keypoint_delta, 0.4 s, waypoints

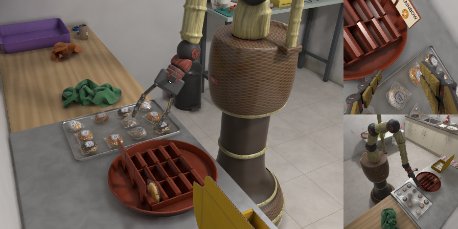R -95 670 1044, -54 73 -43, -84 -52 16, 73. Base. Camera 778, -1 53 85, 100 1 0

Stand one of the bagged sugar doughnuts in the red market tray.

R493525551477466461503528561 B500500500
